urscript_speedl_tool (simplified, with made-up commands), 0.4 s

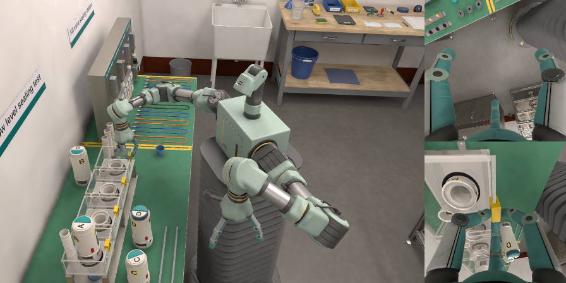R -346 1216 1374, 14 98 -15, 84 -20 -50, 14, tips 0 -15 146, 14 8 146, -11 7 146. L 105 921 719, 0 100 0, -17 0 99, 142, tips 0 82 147, 71 -41 147, -71 -41 147. Base. Camera 1447, 3 63 78, 100 -5 0

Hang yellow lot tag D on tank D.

right: speedl(in_tool([0.001, -0.004, 0.017, 0.00, 0.00, 0.00]), a=5)
right: rq_move(226)
right: set_thumb([-0.001, -0.022, 0.008])
right: set_index([0.017, 0.018, 0.008])
right: set_middle([-0.006, 0.004, 0.001])
left: speedl(in_tool([0.000, 0.000, 0.000, 0.00, 0.00, 0.00]), a=5)
left: rq_move(0)
left: set_thumb([0.000, 0.000, 0.000])
left: set_index([0.000, 0.000, 0.000])
left: set_middle([0.000, 0.000, 0.000])
set_base([0.000, 0.000, 0.000])
